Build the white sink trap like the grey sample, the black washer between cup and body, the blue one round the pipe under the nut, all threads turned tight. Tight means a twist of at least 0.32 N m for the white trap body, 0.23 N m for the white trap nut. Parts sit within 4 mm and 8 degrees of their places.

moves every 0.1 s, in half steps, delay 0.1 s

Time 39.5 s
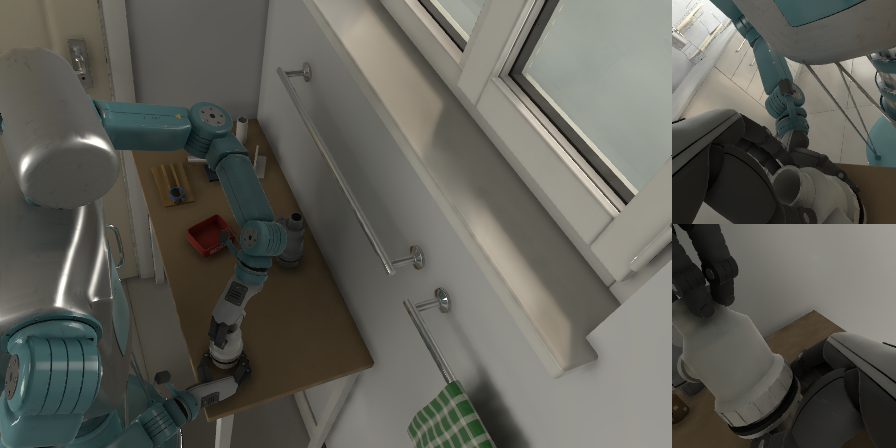C551 R490798385505531595600500494051t515513624i521579625m504580626e420756291 L489768386500600501528499596046t516484625i521423626m504423625e465708470

L499500499499414501500e479502530
L499500499499416501500
L501500499500412500500
L503500497500406500500
L506498497499398499500
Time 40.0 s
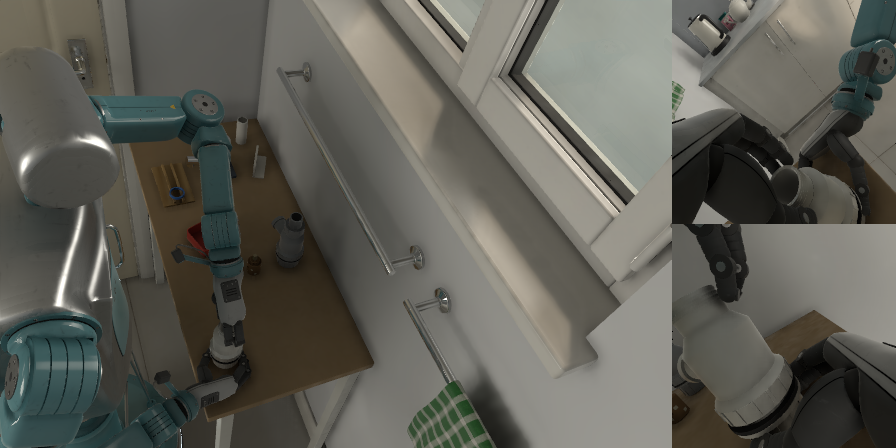C551 R490798385505531595600500494051t515513624i521579625m504580626e420756291 L489768386499600501451499587046t516484625i521423626m504423625e460710477

L506498500500392497500
L506500500500386497500
L504500499501386499500e514560405
L503500500501400499500
L501500501503420500500
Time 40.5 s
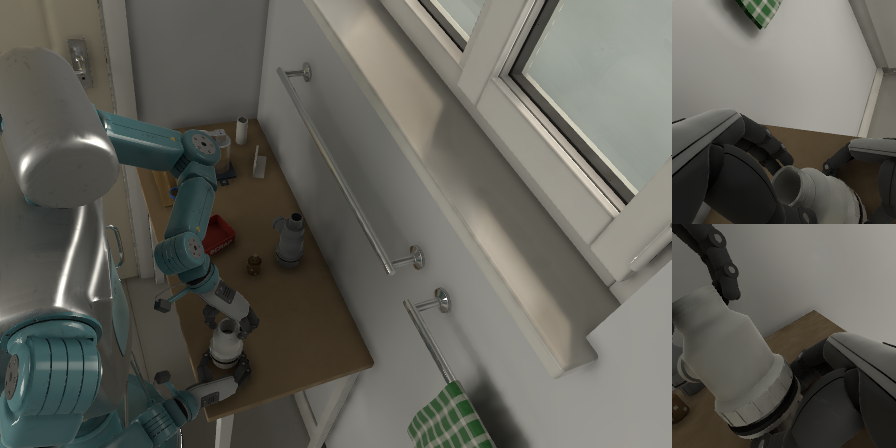C551 R490798385505531595600500494051t515513624i521579625m504580626e420756291 L490768385500600499400500509046t516484625i521423626m504423625e460727462

L500502503503452500500
L500500500503480500500
hold
hold
L500502500500504500500t500497500i500503500m500502500
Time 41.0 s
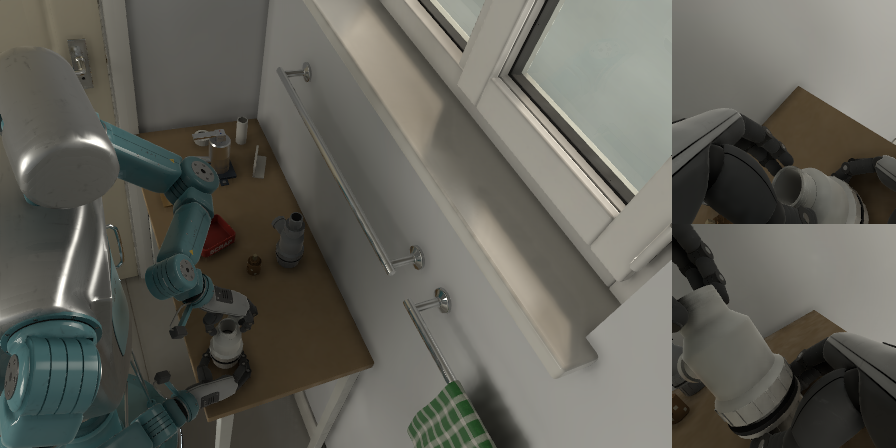C551 R490798385505531595600500494051t515513624i521579625m504580626e420756291 L490767386500600500404500471046t516484625i521423626m504423625e461732450

L500502500500506500500t500493500i500506500m500505500
L501500501500508500500
L500500500500508500500t499495500i500506500m500505500
L500500500500508500500t499500500i500506500m500505500
L500500500500510500500i500502500m500505500e504490510
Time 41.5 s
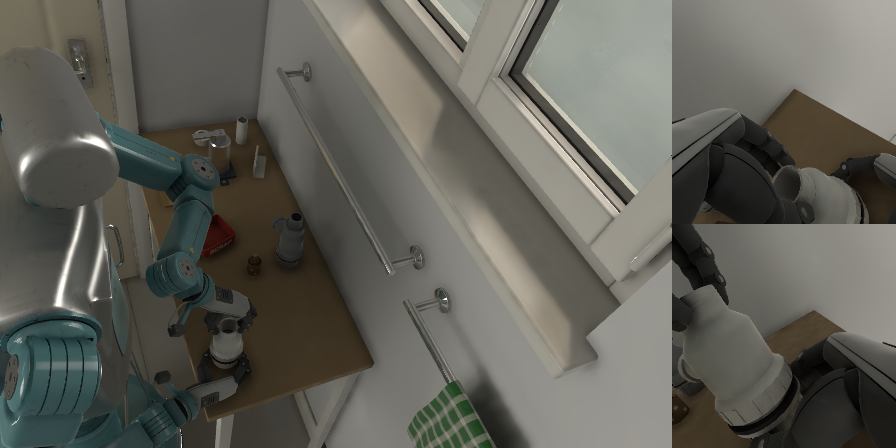C551 R490798385505531595600500494051t515513624i521579625m504580626e420756291 L490768386500600500403500476035t516479625i521429626m504428625e461732452

L500500500500516500500t500493499i500504499m500501500
L500500500499524501500t501485497i500507498m500501499
L499500499499540501500t501479495i499511497m500503498
L499500499500560500500t500482495
L497500500500584500500t500485496m500505498e493456576
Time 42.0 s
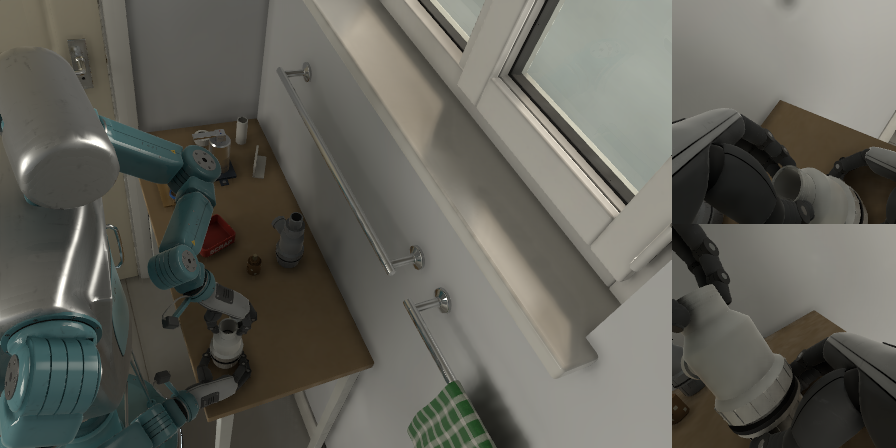C551 R490798385505531595600500494051t516513624i521579625m504580626e420756291 L490768385500600500400500495032t516477624i521430626m504429625e461729457

L499500501500602500500t499487497i500510497m501505499
L497500503499610501500t499485497i500512497
L496502501499612501500t500483496i500512497m501505499e497426555
L497500500499602501500t500482496m500506498
L499500501499590501500i499512497e521420510
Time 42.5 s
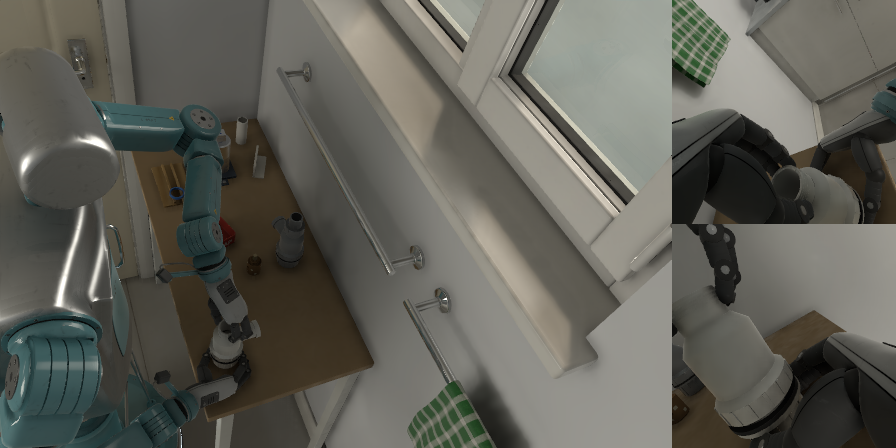C551 R490798385505531595600500494051t515513624i521579625m504580626e420756291 L489768386500600501433499574032t516477624i521431625m504430625e459715475

L500500503499582501500
L503500503500580500500t500484496i499511497
L501500501500580500500t499488497i500509498m501504499
L500500500500588500500t499486497i500510498e515532462
L499500501499602501500t499487497i500509498
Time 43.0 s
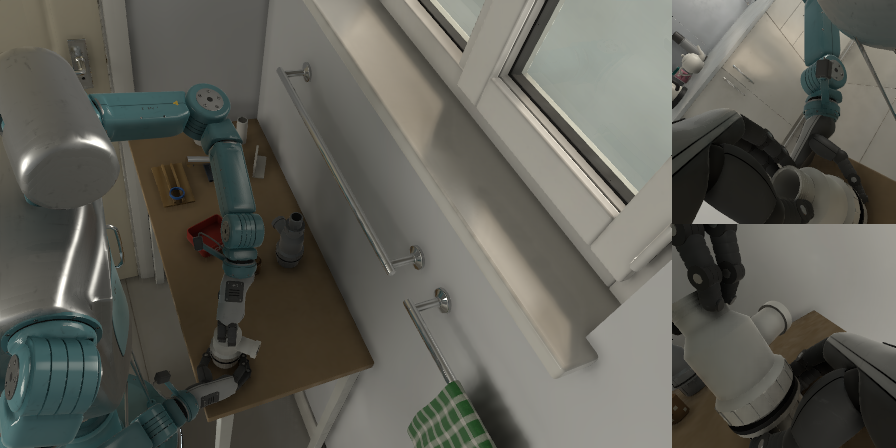C551 R490798385506531595600500494051t516513624i521579625m504579626e420756291 L489768386500600501502499600031t516477624i521431625m504430625e464703473

Rt502540489i499473493m501486496 L499500501499610501500t499485497i499510498
L499500501500614500500t499484496i499511497m500505498
L499500501500614500500t500482495i499512497m500506498
L501500501500614500500
L501500501501604499500t500482496
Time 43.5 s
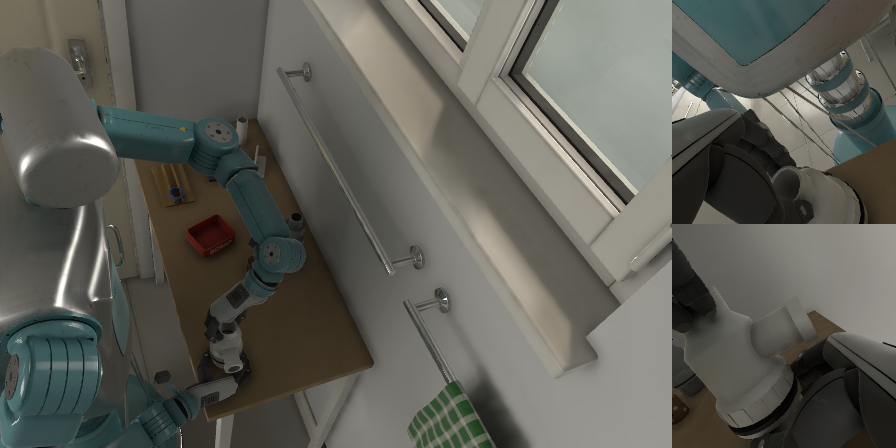C551 R490797385506531595600500494051t515512624i520578625m504579625e420756291 L489768387500600499583501556031t516477624i521431625m504430625e471709454

L501500501501586499500
L501500501501558499500
L500500500501528499500
Lt499485497i499510498m501505499
Lt499486497i499509498m501504499
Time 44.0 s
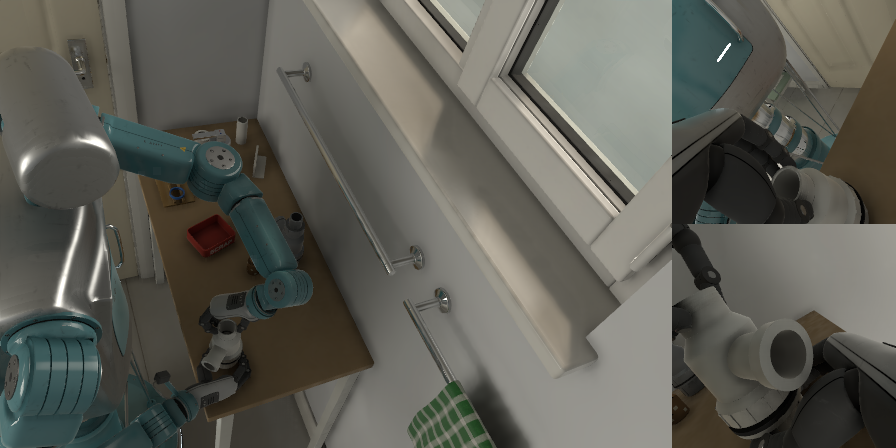C551 R490797385506531595600500494051t515512624i520578625m504579625e420756291 L489768387499600499600500495031t516477624i521431625m504430625e474707437

Lt499485497i499510498m501505499
Lt499487497i500508498m500504499
L500500500500496500500t500496499i500503499m500501499
L500500500500492500500t500501500i500499500m500499500
L500500500500484500500t500501500i500498500
L500500500500474500500t500501500i500498500m500498500
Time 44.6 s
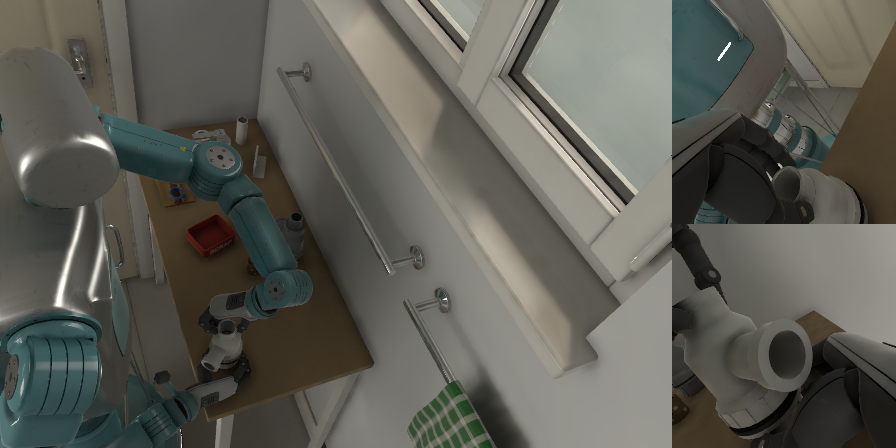C551 R490797385505531595600500494051t515512624i520578625m504579625e420756291 L489768387500600500600500498034t516479624i522430625m504429625e474708438

L499500501500454500500t500502500i500498500m500497500
L499500501500434500500t500505500i500494500m500494500
L499500499500414500500t500505500m500496500e483512578
L499500499500398500500t500503500
L499500499500390500500
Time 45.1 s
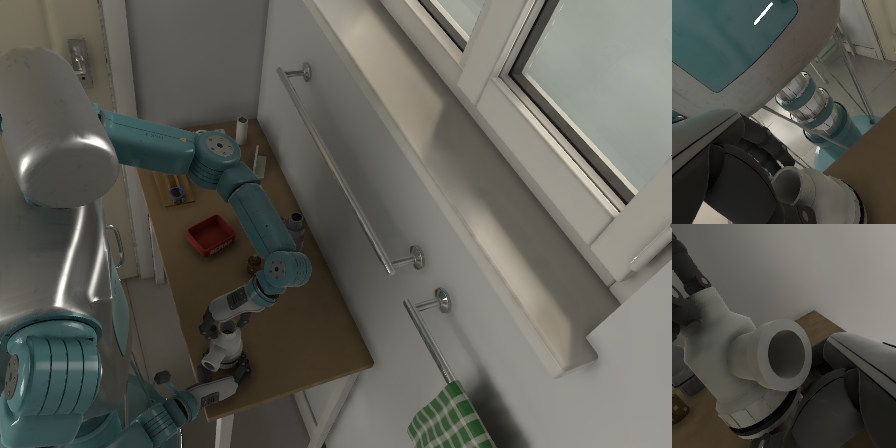C551 R490798385505531595600500494051t515512624i520578625m504579625e420756291 L489768387500600500590500544044t515483625i522425626m504424625e472710450

L499500499500390500500t500499500e460502593
L500500497499394501500
L500500497497400500500
L500500497500404500500
L499500499500408500500e476504536
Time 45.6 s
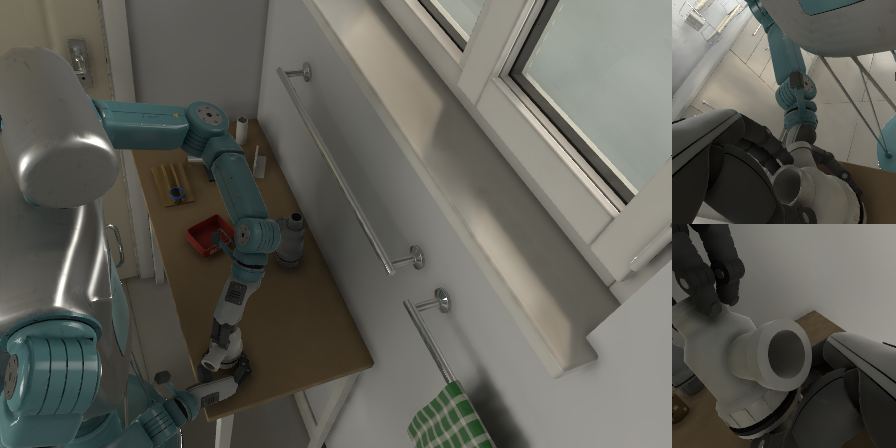C551 R490798385505531595600500494051t515512624i520578625m504579625e420756291 L489768386500600501515499599045t515483625i522423626m504424625e463711472

L500500497499410501500
L501500499499408501500
L504500499500402500500
L504500499500396497500
L504498499500390497500
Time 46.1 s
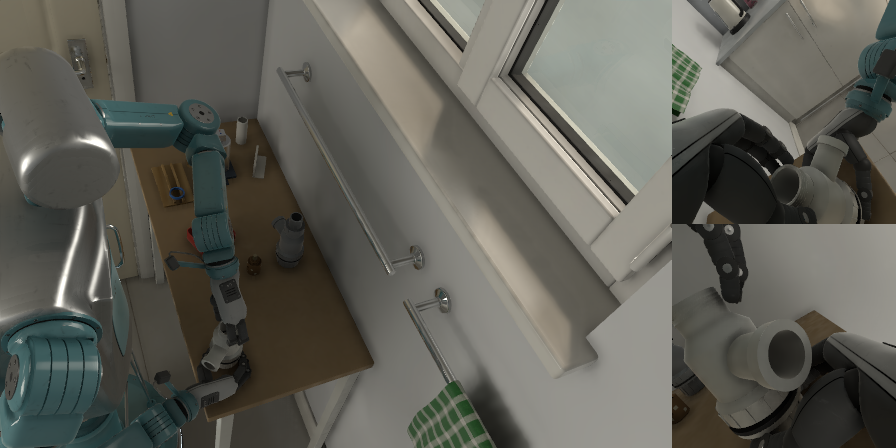C551 R490797385505531595600500494051t515512624i520578625m504579625e420756291 L489768386499600501437499578045t515483625i522423626m504424625e458717476

L506498500500388497500
L506500500501388499500
L503500500503402500500e510544407
L501500501503422500500
L500502500503454500500
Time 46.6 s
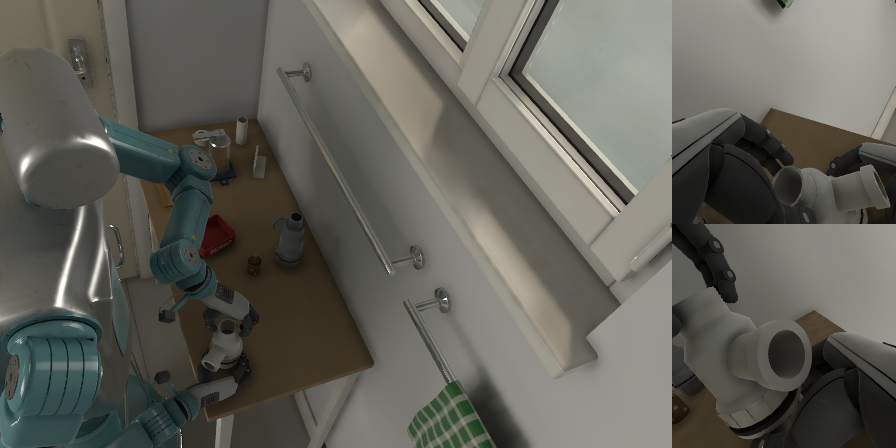C551 R490797385505531595600500494051t515512624i520578625m504579625e420756291 L490768386500600499400500493045t515483625i522423626m504424625e458733456

L500502500
L500500500500498500500
hold
hold
L500500500500504500500t500494500i500506500m500505500
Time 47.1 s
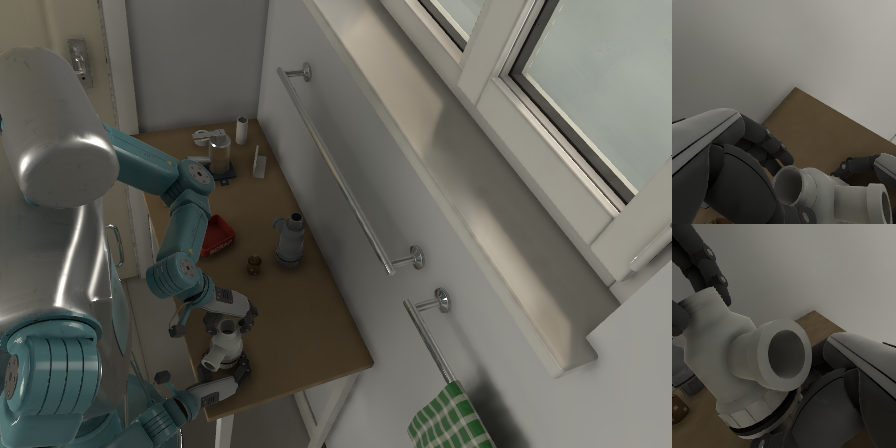C551 R490797385505531595600500494051t515512624i520578625m504579625e420756291 L490768386500600500404500473045t515483625i522423626m504424625e458735451

L500500500500506500500
L500500500500508500500m500505500
L499500499500508500500t500500499i500506500m500505500
L500500500500508500500t500501500i500506500m500505500
L500500500500510500500t500499500i499501500m500500499
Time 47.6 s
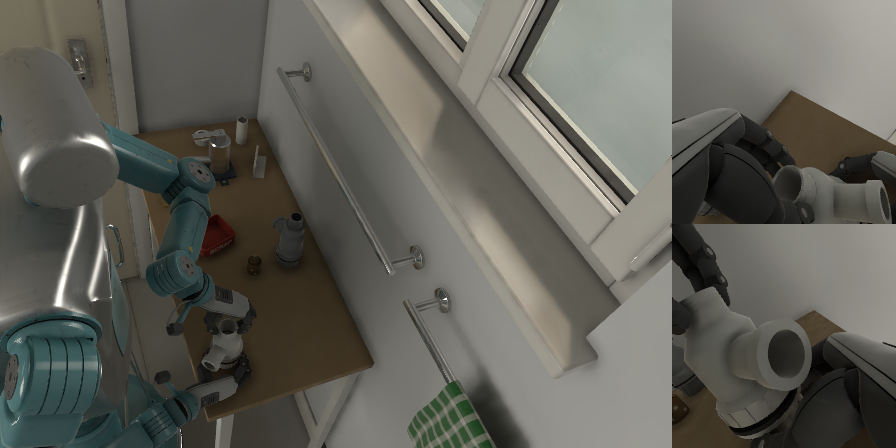C551 R490797385505531595600500494051t515512624i520578625m504579625e420756291 L490768386500600500402500478035t515479625i522429626m504429625e458735452

L500502500500516500500t500491499i499503499m500500499
L499502499500524500500t501483497i499507498m500501499
L499500499500540500500t501481496i500511497m500505499e503478540
L500500500500560500500t500483496
L500500500500582500500t500483496i500513497m500507499
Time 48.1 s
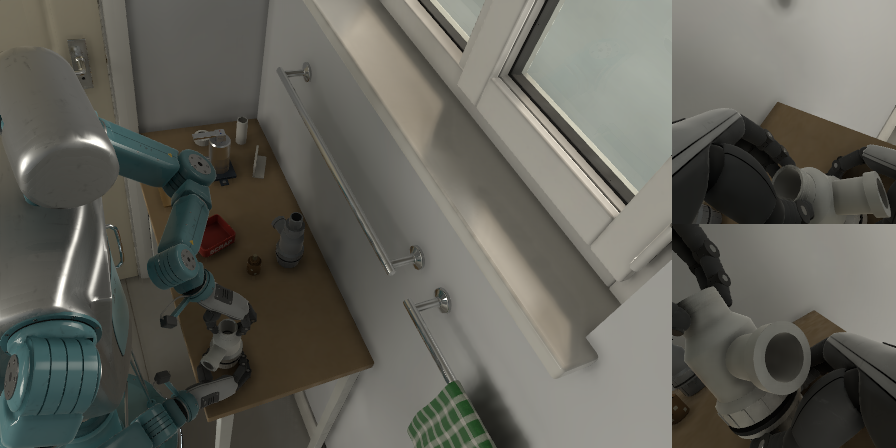C551 R490797385505531595600500494051t515512624i520578625m504579625e420756291 L490768385500600500400500498032t516477624i521430626m504430625e459732457

L497502500500600500500e490446582
L496502501499610501500i499512497
L496502501500610503500t499483496m501505498
L497502500499602501500e513424532
L499502501499594501500
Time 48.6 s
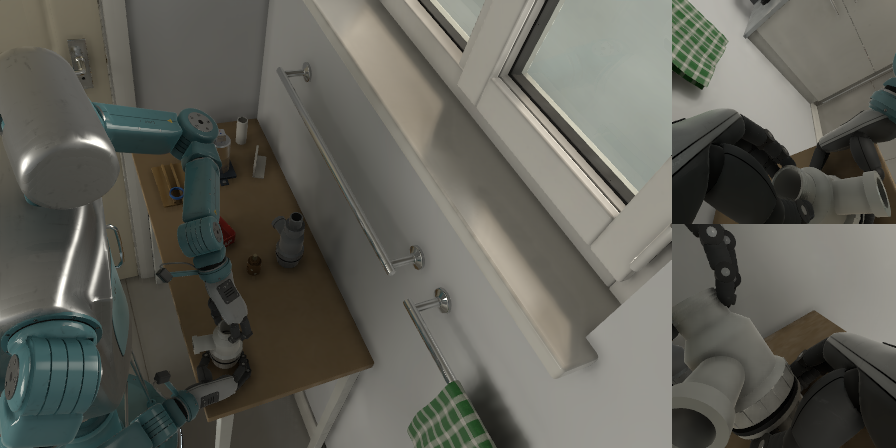C551 R490797385505531595600500494051t515512624i520578625m504579625e420756291 L489768386500600501434499575031t516477624i521431626m503431625e458718475

L500502503499588501500
L501500501499584501500
L501500501500586500500
L499500501500596500500
L499500501499606501500
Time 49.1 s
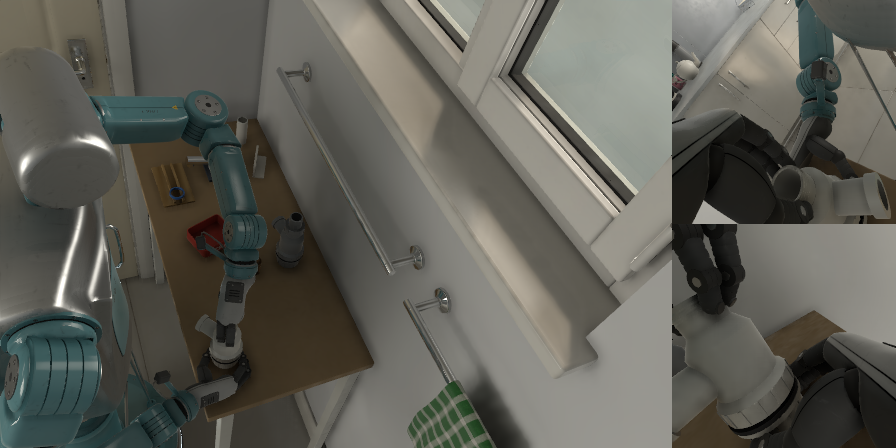C551 R490797385505531595600500494051t515512624i520578625m504579625e420756291 L489768386500600501507499600031t515477624i521431626m504430625e463707473

L499500501499610501500
L500500500500612500500e537500405
L500500500500612500500
L500500500500610500500
L500500500501596499500
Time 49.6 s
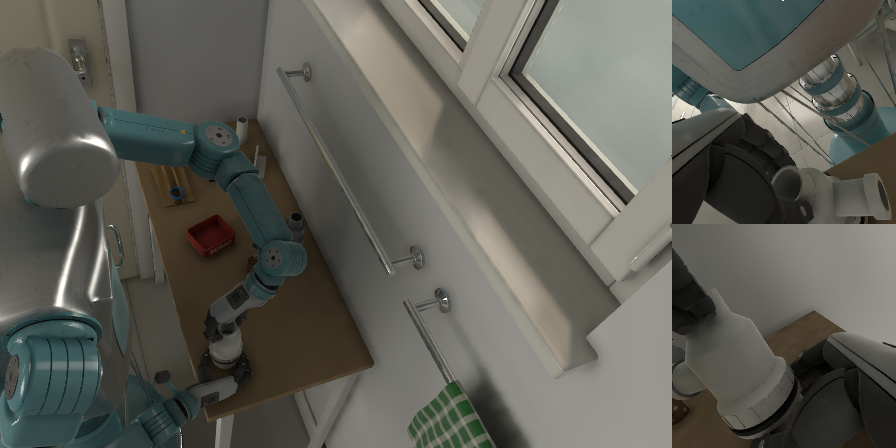C551 R490797385506531595600500494051t515512624i520578625m504579625e420756291 L489768387500600500586501550032t515477624i521431626m504430625e472709452

L500500500501576499500
L501500501501544499500
L501500501501518499500
hold
hold
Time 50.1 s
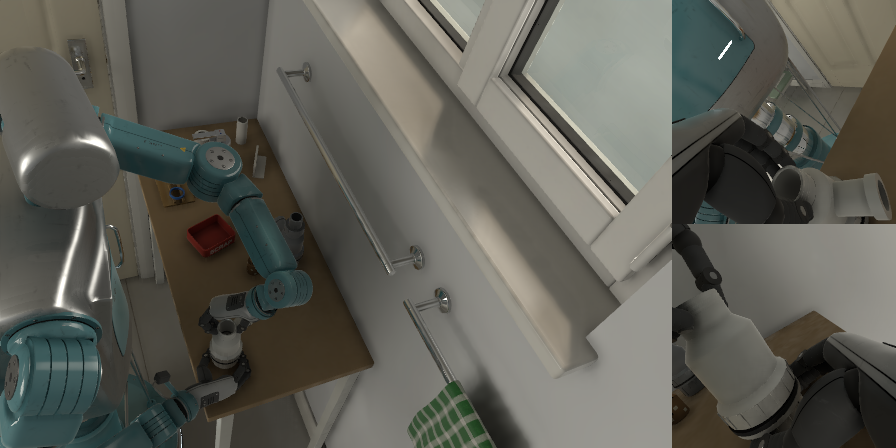C551 R490797385506531595600500494051t515512624i520578625m504579625e420756291 L489768387500600500600500497032t515477624i521431626m504430625e474708438

L500500500500496500500t500486497i500509498m500504499
L500500500500492500500t500495499i500504499m500502500
L499500501500482500500t500501500i500499500m500499500
L497500500500472500500t500501500m500499500
L499500499500454500500t501501500i500498500m500498500e495504540
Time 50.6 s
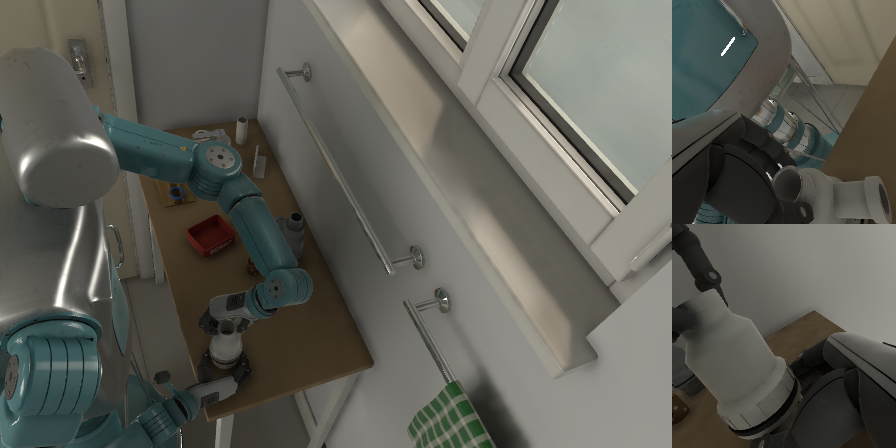C551 R490797385505531595600500494051t515512624i520578625m504579625e420756291 L489768387500600500600500503033t515479625i521431626m504430625e474708439

L500500500500434500500t501501500i500497500m500497500
L500500500500410500500t501504500i500494500m500495500
L499502499500390500500e469512601
L499502499500380500500m500497500
L499500499500382500500t500501500
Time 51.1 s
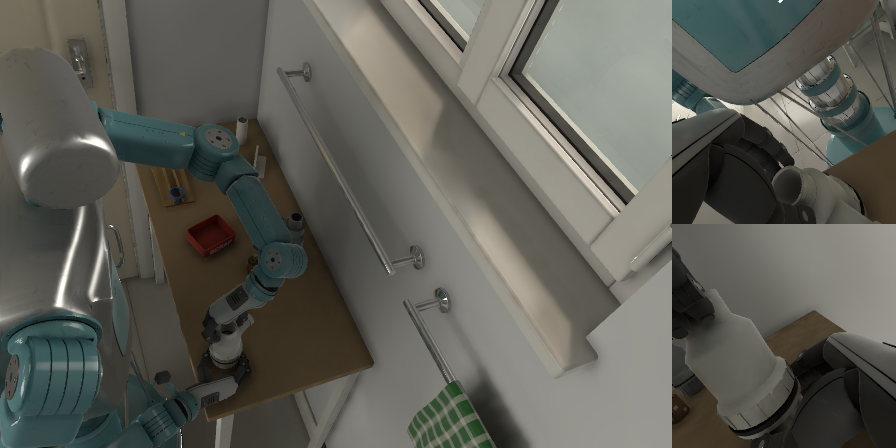C551 R490797385505531595600500494051t515512624i520578625m504579625e420756291 L489769386500600501576499565043t515483625i521425626m504425625e470711456

L500498497497392500500m500499500e463490578
L500498497497404500500
L500500497499412501500t500499500e475492543
L499502499500414500500e478514529
L499502499500414500500
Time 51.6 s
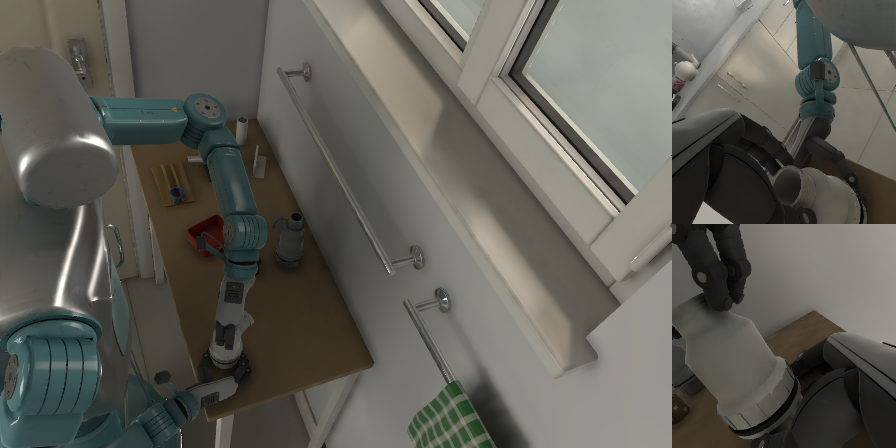C551 R490798385505531595600500494051t515512624i520578625m504579625e420756291 L489769386500600501493499600045t515484625i521423626m504423625e462709475

L501500499500408500500
L506498497500398500500
L506498497499390499500
L507500498500382497500
L506500500501384499500
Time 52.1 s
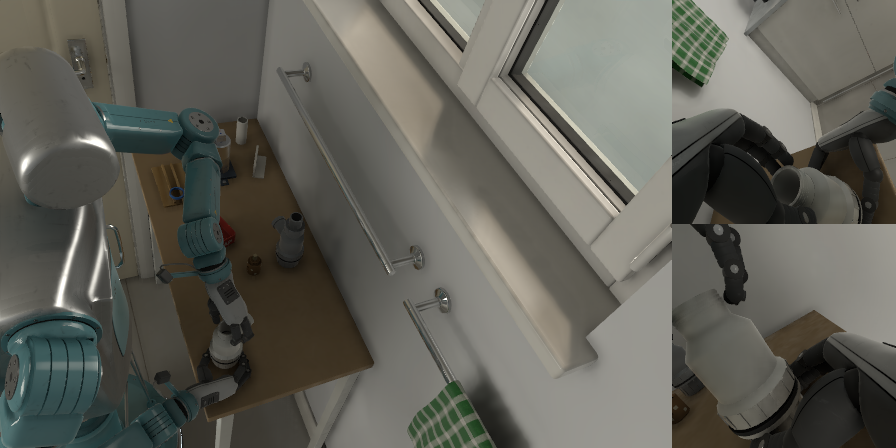C551 R490797385505531595600500494051t515512624i520578625m504579625e420756291 L489769385499600500420499559045t515483625i521423626m504423625e458721473

L503500500501400499500
L501500501501426499500e507530429
L500500500503460500500
L500500500503486500500
hold
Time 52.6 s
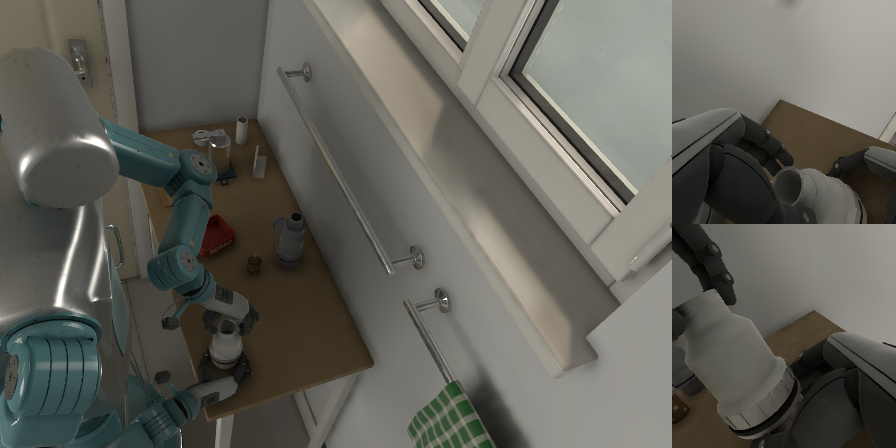C551 R490797385505531595600500494051t515512624i520578625m504579625e420756291 L490768385500600500401500488045t515483625i521423626m504423625e459733455

hold
L500502500500504500500t500498500i500502500m500501500
L500502500500506500500t500494500i500506500m500505500
L499500501500508500500
L499500501500508500500t500495500i500506500m500505500
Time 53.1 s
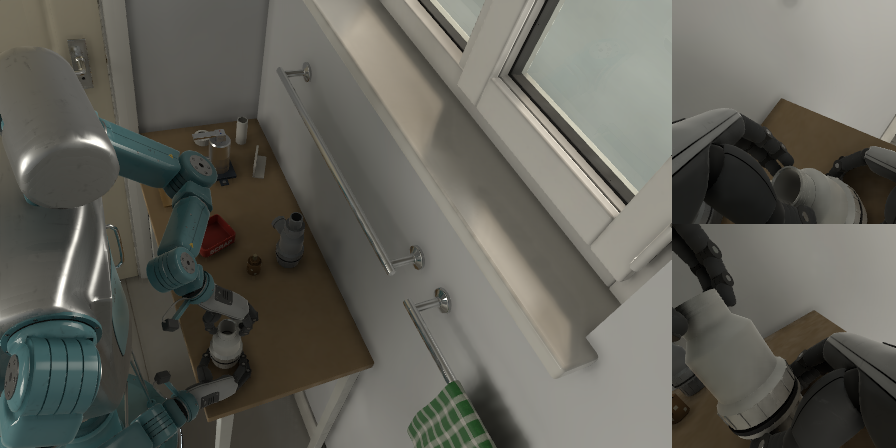C551 R490797385505531595600500494051t515512624i520578625m504579625e420756291 L490769385500600500401500489042t515482625i521425626m504425625e459733455

L500500500500508500500t500500499i500506500m500505500
L500500500500510500500t500501500i500501500m500505500
L500500500500516500500t500496499i500503499m500501500
L500500500500524500500t500488498i500506498m500501499
L500500500499540501500t501482496i499510497m500502498
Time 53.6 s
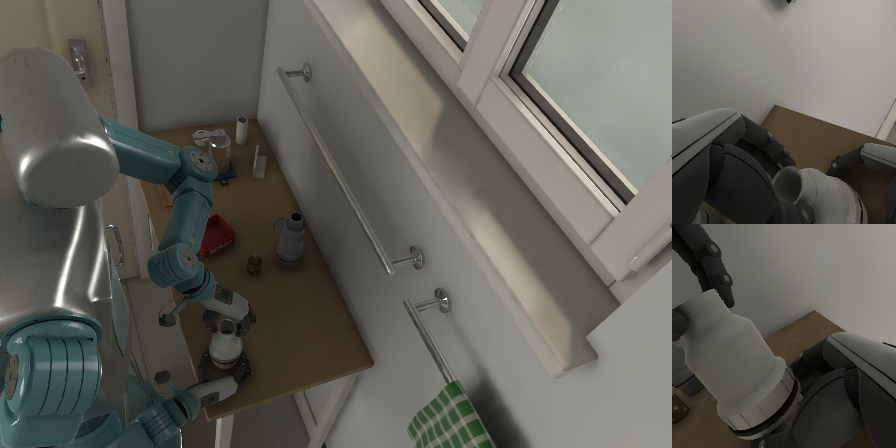C551 R490797385505531595600500494051t515512624i520578625m504579625e420756291 L490768385500600500400500498035t516480625i521430626m504430626e459732458

L499500499499560501500t500486497i499508498
L497500500500586500500t500486497i499509498m501504499e494450569
L497500500500604500500t500486497i500510498
L497502503500612503500t500484496i500511497
L497502503499610501500t500483496i500512497e515414537
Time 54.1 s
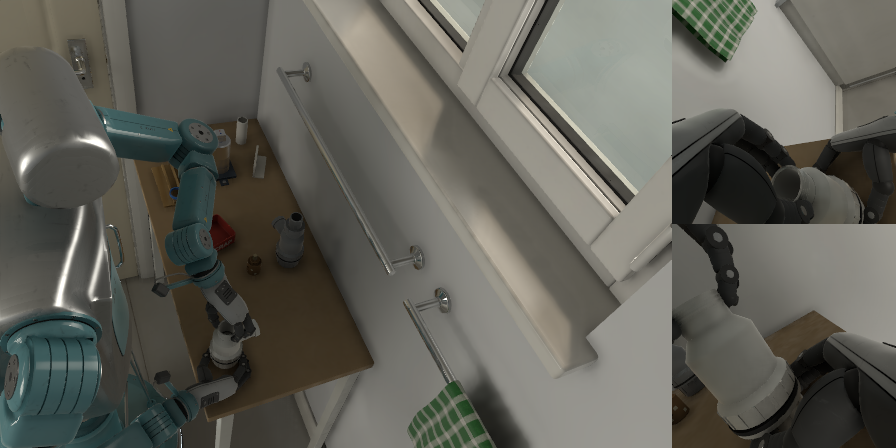C551 R490797385505531595600500494051t515512624i520578625m504579625e420756291 L489769385500600501418500557032t516477624i521430625m504430625e458722472

L499500501499600501500m500505498
L500500503499588501500
L501500501499584501500
L500500500500586500500
L497500500500592500500
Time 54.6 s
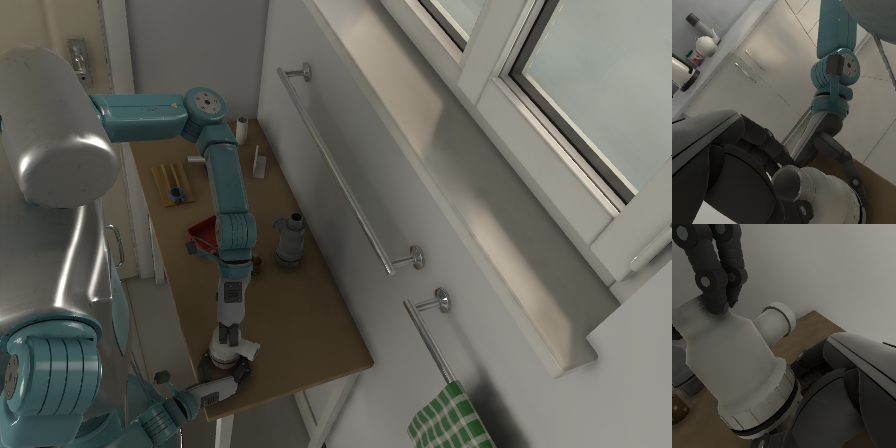C551 R490797385505531595600500494051t515512624i520578625m504579625e420756291 L489769386500600501490499600031t516477624i522431625m504430625e463706475

Rt501541489i501474494m499487497 L499500501499600501500
L499500501499608501500
L500500500499614501500
L500500500499616499500
L500500500499606499500
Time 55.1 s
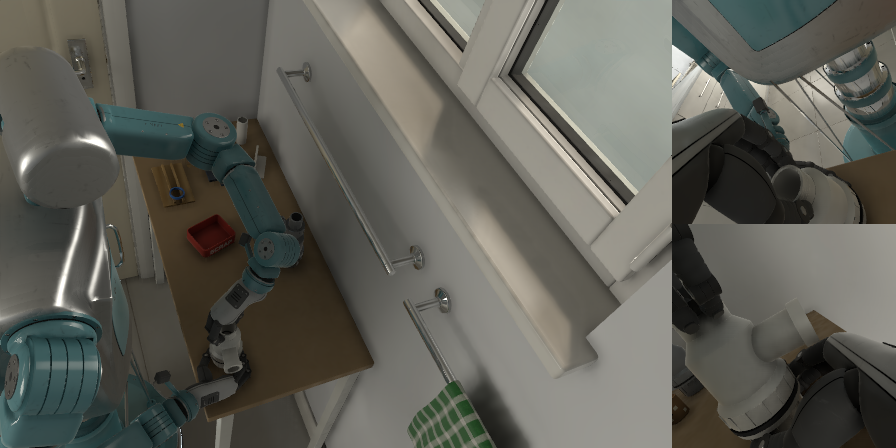C551 R490797385505531595600500494051t515512624i522578625m503579625e420756291 L489769387499600500573500569031t516477624i522431625m504430625e470710458

L501500501501588499500
L501500501501558499500
L500500500501526499500
hold
hold
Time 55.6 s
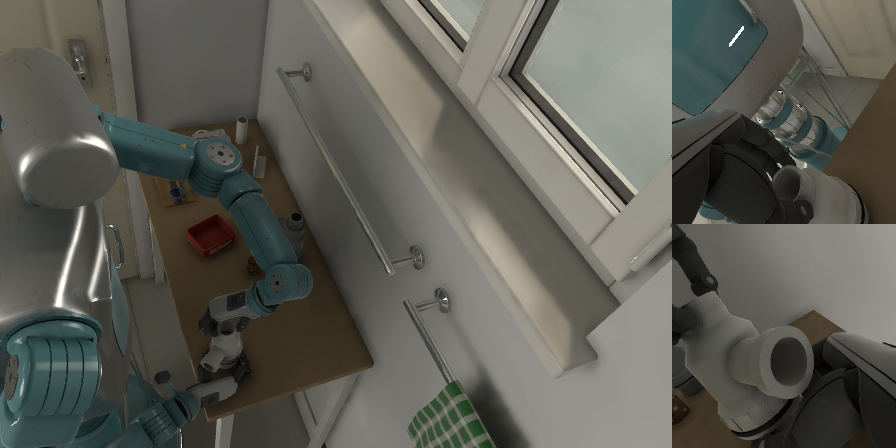C551 R490797385505531595600500494051t514512624i522578625m503579625e420756291 L489769387500600499599500511031t516477624i522431625m504430625e474709441

Rt503541489
Lt500488497i499508498m500503499
L500500500500496500500t500497500i500502500m500501500
L500500500500490500500t500501500i500499500m500499500
L500500500500482500500t500501500i500499500m500499500
L500500500500472500500t500502500i500498500m500498500
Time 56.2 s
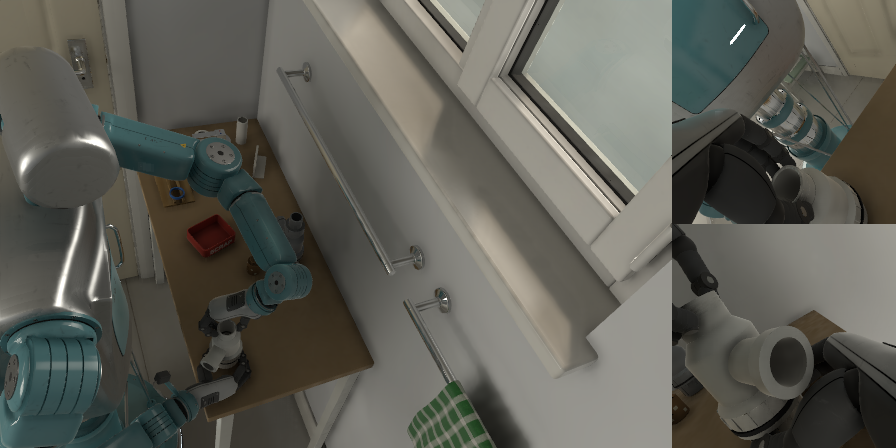C551 R490797385505531595600500494051t514512624i522578625m503579625e420756291 L489769387500600500599500514034t516478624i522430625m504429625e474709442

L500500500500452500500t500502500i500498500m500497500e492502543
L499500499500432500500t500506500i500493500m500494500
L497500500500412500500t500512500i500487500m500488500
L499502499499396501500t500515500i499483500m500484500e469508595
L500500500499388501500t500513500
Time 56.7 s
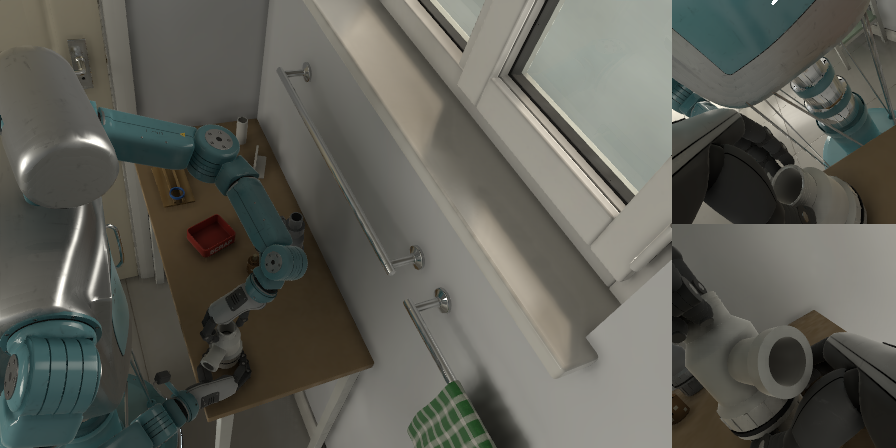C551 R490797385505531595600500494051t514512624i522578625m503579625e420756291 L489769386501600501580499560047t515484624i522423626m504422625e470710455

L501498499500390500500
L500500497500398500500i500497500
L500500497499406499500m500499500
L499500499497410500500e468520536
Rt504541489m501486497 L497498497499408501500e456572519
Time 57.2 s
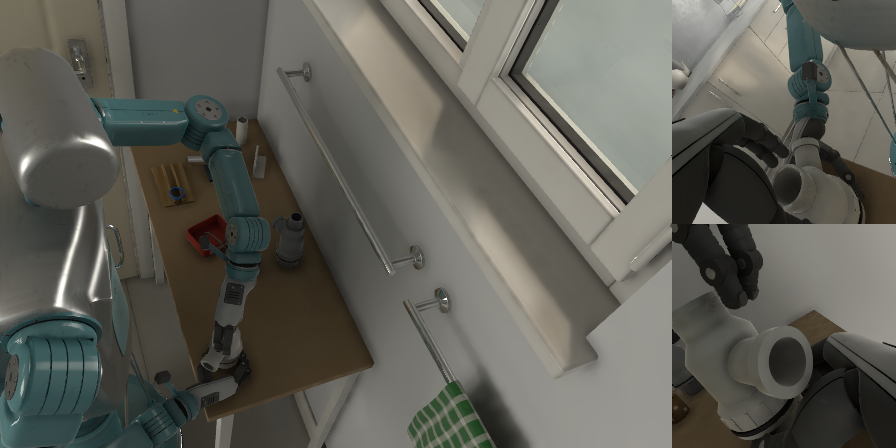C551 R490797385505531595600500494051t514512624i522578625m503579625e420756291 L489769386500600501499499600073t515497624i521409626m504410625e462708474

L501500499499404501500e456596499
L506500500500396500500
L507500498501388499500
L507500498501386499500
L506502500501390499500e509550422
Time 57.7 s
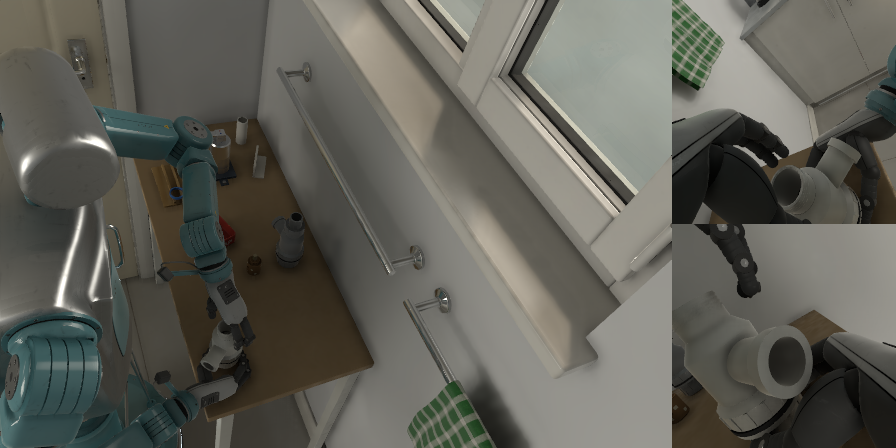C551 R490798385505531595600500494051t515512624i522578625m505579626e420756291 L489769386499600500422499562073t515498624i521409626m504410625e454727472

L503508500501406499500
L501516501501430499500
L499528501503464500500
L499536501e496510490
L500536500
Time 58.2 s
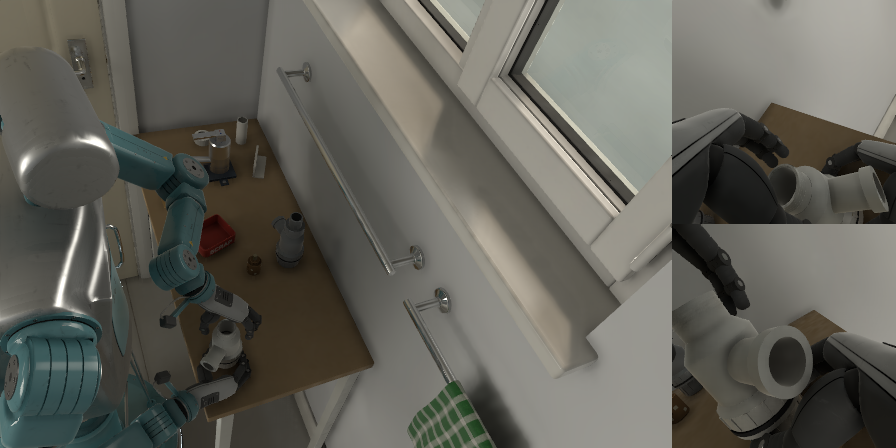C551 R490798385505531595600500494051t515512624i523578625m505579626e420756291 L490772386500600499400500495073t515498624i521409626m504410625e454738456

L501528501
Rt505541488i498474493 L500514500500500500500
hold
hold
hold
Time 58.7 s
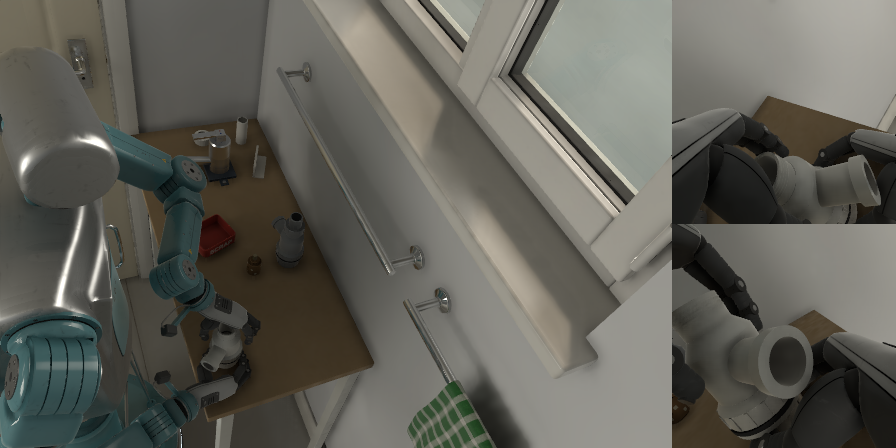C551 R490798385505531595600500494051t515512624i522578625m505579626e420756291 L490778386500600500400500495073t515498624i521409626m504410625e453739457

L500500500500504500500t500496500i500503500m500504500
L500500500500506500500t500495500i500504500m500505500
L500500500500506500500t500495500
L500500500500506500500t500495500i500504500m500505500
L500500500500508500500t500495500i500504500m500505500
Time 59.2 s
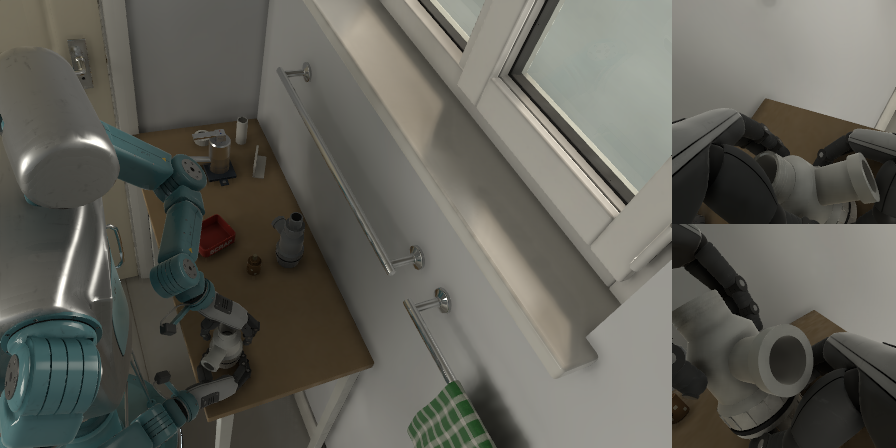C551 R490798385505531595600500494051t516512624i521578625m504579626e420756291 L490777386500600500400500498065t515494624i521412626m504414625e453739457

L500500500500510500500t500495500i500504500m500505500
L500500500500516500500t500496500i500504500m500505500
L500500500500524500500t500496500i500504500m500505500
L497500500500542500500t499501500i500505500m501500500
L497500500500560500500i500505500e504462554
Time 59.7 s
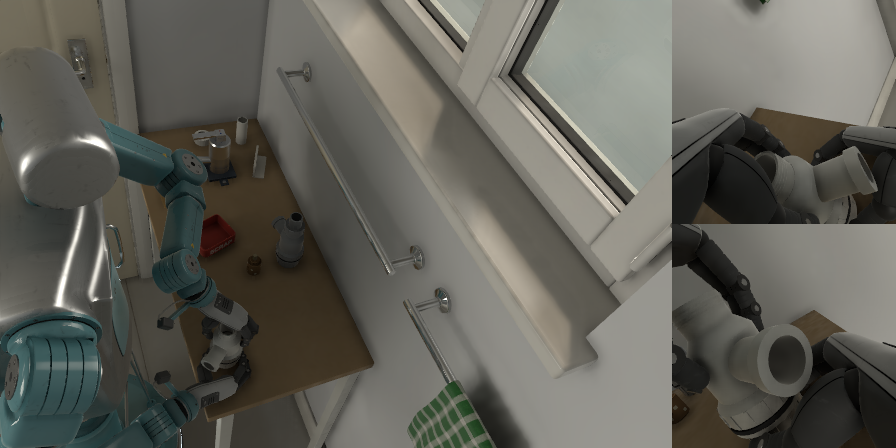C551 R490798385505531595600500494051t516512624i521578625m504579626e420756291 L490778385500600500401500511055t516489624i521418626m503420625e453737461

L497502500499582501500t499494500i500503500m501502500
L497502500499598501500t501477497i500512498m500508499
L497500503499604501500t503463492i499520496m500513498
L497500503499604501500t502461489i499524494m500515496e533408526
L500500503499596501500t502460488i499526494m501517496
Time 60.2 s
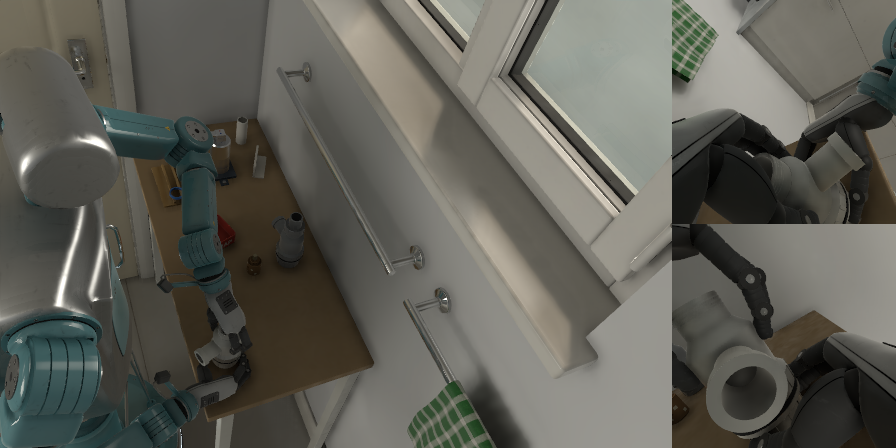C551 R490798385505531595600500494051t516512624i521578625m504579626e420756291 L489778386500600501435499576050t517486624i521421625m504420625e455723474

L501498501500586500500
L501500501500580500500t502461488m501517496
L501500501499582501500
L500498500499586501500
L500500500499594501500
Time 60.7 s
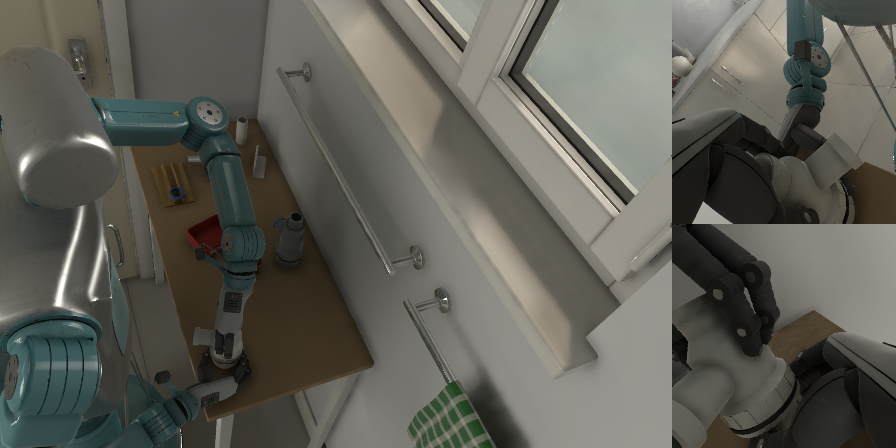C551 R490798385505531595600500494051t517512624i521578625m504579626e420756291 L489778386500600501507499600049t517485625i521421625m504420625e463709471

L499500499500602500500
Rt502541489m500487497 L500500500500606500500
L500500500500606500500
L500498500499594501500
L497498500501578501500e509518428
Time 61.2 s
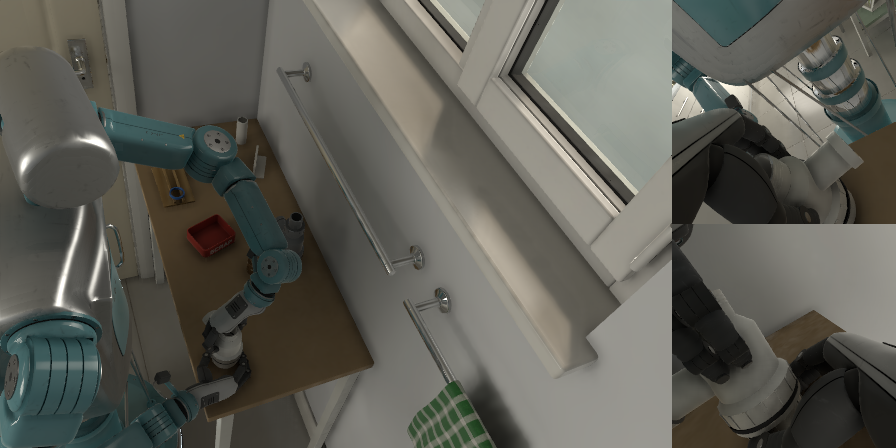C551 R490798385505531595600500494051t517512625i521578625m504579626e420756291 L489778387501600500582500557049t517485625i521422625m504420625e470713452

L497500500501548501500t500461488
L497500500501520501500
hold
Rt501541488
hold
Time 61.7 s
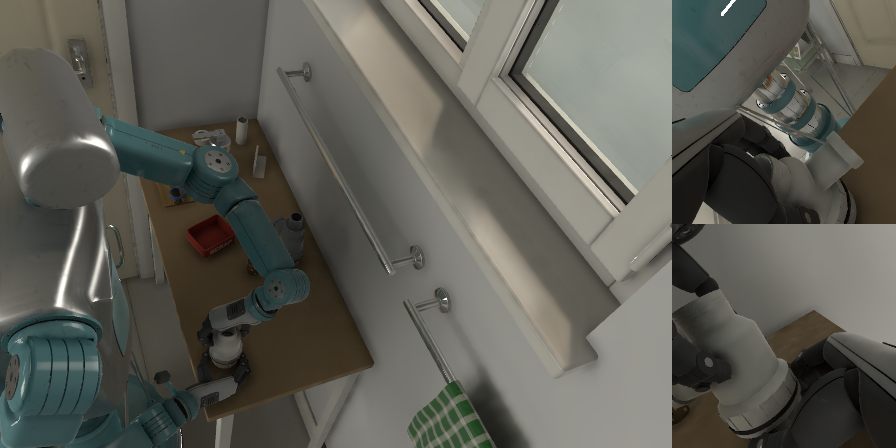C551 R490797385505531595600500494051t517512625i521578625m504579625e420756291 L489778387500600500597500523049t517486625i521422625m504421625e472715442

L499498499500510500500
L500498500500534500500
L500498500500544500500
L499498499501530501500
hold
